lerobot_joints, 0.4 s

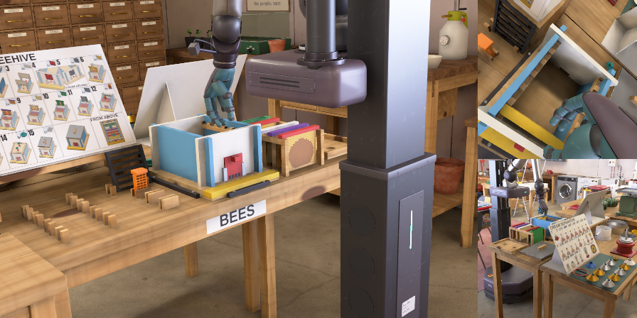R joints -13 40 -14 123 46 12 -42, 397 19 171, -46 0 -89, 89 0 -46, 29, tips 15 25 124, 24 69 125, 7 69 125, -10 40 66, -21 39 59. Torso joints 812. Base. Camera -789 969 501, 74 -62 -28, -65 -76 -5
{"j1.pos": -12.8, "j2.pos": 39.8, "j3.pos": -14.0, "j4.pos": 122.8, "j5.pos": 46.0, "j6.pos": 12.1, "j7.pos": -42.0, "grip.pos": 31, "thumb_x.pos": 15.2, "thumb_y.pos": 25.0, "thumb_z.pos": 124.1, "index_x.pos": 23.8, "index_y.pos": 69.1, "index_z.pos": 125.2, "middle_x.pos": 6.5, "middle_y.pos": 69.5, "middle_z.pos": 124.9, "ring_x.pos": -9.7, "ring_y.pos": 40.3, "ring_z.pos": 66.0, "little_x.pos": -21.5, "little_y.pos": 39.0, "little_z.pos": 59.4, "t1.pos": 812.4, "forward.pos": 0.0, "left.pos": 0.0, "turn_left.pos": 0.0}

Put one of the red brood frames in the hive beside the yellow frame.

{"j1.pos": 23.9, "j2.pos": 37.8, "j3.pos": 10.5, "j4.pos": 122.5, "j5.pos": 43.3, "j6.pos": -0.3, "j7.pos": -60.3, "grip.pos": 31, "thumb_x.pos": 15.3, "thumb_y.pos": 24.7, "thumb_z.pos": 123.8, "index_x.pos": 23.8, "index_y.pos": 69.3, "index_z.pos": 125.2, "middle_x.pos": 6.5, "middle_y.pos": 69.8, "middle_z.pos": 124.7, "ring_x.pos": -9.7, "ring_y.pos": 40.4, "ring_z.pos": 65.9, "little_x.pos": -20.7, "little_y.pos": 39.0, "little_z.pos": 58.7, "t1.pos": 812.3, "forward.pos": 0.0, "left.pos": 0.1, "turn_left.pos": 0.0}
